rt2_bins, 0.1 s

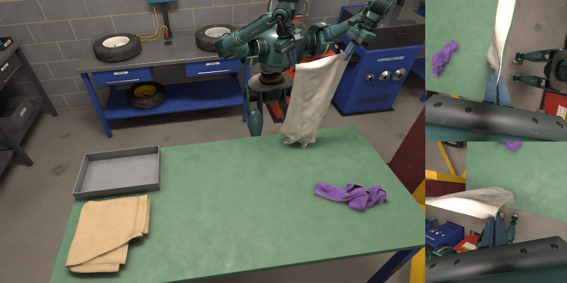R 466 -146 1295, 7 34 -94, 33 -90 -30, 2. L 481 80 1294, -2 -36 -93, -100 8 -1, 2. Base. Camera 1409 -646 1823, -72 11 -69, 19 98 -5

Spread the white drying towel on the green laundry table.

0 122 128 131 128 130 127 255 122 129 131 130 130 129 255 128 128 128
